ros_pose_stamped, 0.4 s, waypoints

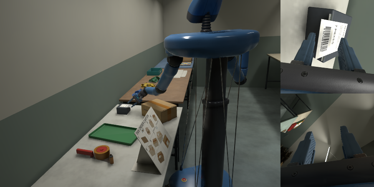R 388 -589 614, 83 -52 -20, 54 65 54, 50. L 645 474 92, 15 78 -61, 31 55 78, 46. Base. Camera -1360 822 850, 93 -21 -30, -24 -97 -7
right_pose: {position: {x: 0.3880, y: -0.5889, z: 0.6141}, orientation: {x: 0.421, y: 0.651, z: 0.010, w: 0.632}}
right_gripper: {position: 0.0503}
left_pose: {position: {x: 0.6453, y: 0.4736, z: 0.0919}, orientation: {x: -0.178, y: -0.879, z: -0.442, w: 0.002}}
left_gripper: {position: 0.0456}
base: {forward: 0.0000, left: 0.0000, turn_left: 0.000}

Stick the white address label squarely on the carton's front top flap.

right_pose: {position: {x: 0.3882, y: -0.5891, z: 0.6133}, orientation: {x: 0.424, y: 0.654, z: 0.011, w: 0.626}}
left_pose: {position: {x: 0.6455, y: 0.4735, z: 0.0913}, orientation: {x: -0.179, y: -0.880, z: -0.440, w: 0.004}}
left_gripper: {position: 0.0000}
base: {forward: -0.0001, left: 0.0000, turn_left: 0.000}
